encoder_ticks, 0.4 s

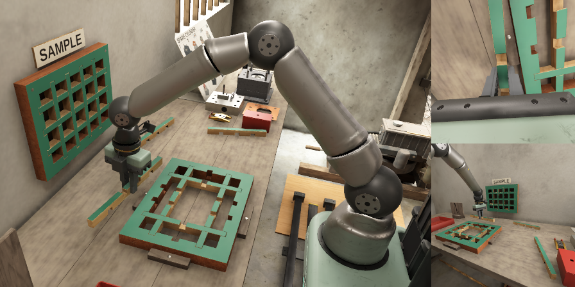R joints 17 42 25 89 -21 53 -64, 619 -1 70, 1 0 -100, -98 18 -1, 15. Torso joints 487. Camera 253 676 690, 17 -83 -53, -97 -25 7
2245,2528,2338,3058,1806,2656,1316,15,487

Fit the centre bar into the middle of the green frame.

2329,2411,2366,3277,1816,2559,1248,0,487
